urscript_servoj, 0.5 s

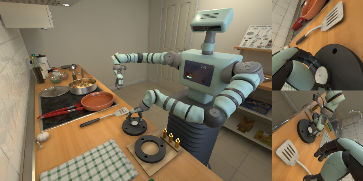R joints 36 82 -23 102 131 -76 -43, 474 -341 1070, 31 -5 -95, 17 98 0, 44, tips 12 11 104, 18 68 105, 4 67 105. L joints 65 15 -63 84 57 -79 48, 501 -95 932, 16 13 -98, -65 76 0, 41, tips 12 -12 104, 18 -66 105, 3 -66 105. Torso joints 305. Base. Camera 839 404 1437, -52 -74 -44, -82 58 -1
servoj([0.6233, 1.4225, -0.3962, 1.7734, 2.2786, -1.3228, -0.7520]) # right
rq_move(117) # right
set_thumb([0.012, 0.011, 0.104]) # right
set_index([0.018, 0.068, 0.105]) # right
set_middle([0.004, 0.067, 0.105]) # right
servoj([1.1400, 0.2606, -1.0910, 1.4706, 0.9922, -1.3705, 0.8355]) # left
rq_move(125) # left
set_thumb([0.012, -0.012, 0.104]) # left
set_index([0.018, -0.066, 0.105]) # left
set_middle([0.003, -0.066, 0.105]) # left
set_torso([0.305])
set_base([0.000, 0.000, 0.0000])

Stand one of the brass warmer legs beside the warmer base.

servoj([0.6240, 1.4228, -0.3966, 1.7752, 2.2774, -1.3223, -0.7500]) # right
set_index([0.018, 0.067, 0.105]) # right
servoj([1.1650, 0.3268, -1.0395, 1.5895, 1.0898, -1.4832, 0.9007]) # left
rq_move(123) # left
set_thumb([0.013, -0.012, 0.104]) # left
set_middle([0.003, -0.067, 0.105]) # left
